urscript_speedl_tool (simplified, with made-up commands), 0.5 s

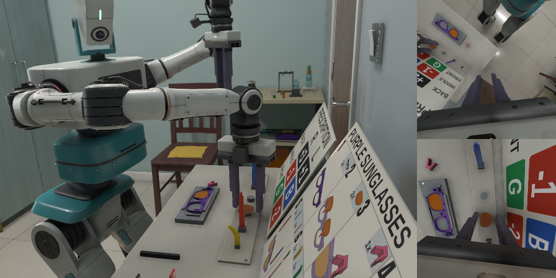R 74 410 773, 0 100 0, 88 0 -47, 50. L 40 167 1095, 0 100 0, -53 0 85, 29. Base. Camera 438, -2 29 96, 100 6 0

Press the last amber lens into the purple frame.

right: speedl(in_tool([0.000, 0.000, 0.000, 0.00, 0.00, -0.02]), a=5)
right: rq_move(192)
left: speedl(in_tool([0.000, 0.000, 0.000, 0.00, 0.00, 0.00]), a=5)
left: rq_move(197)
set_base([0.000, 0.000, 0.000])
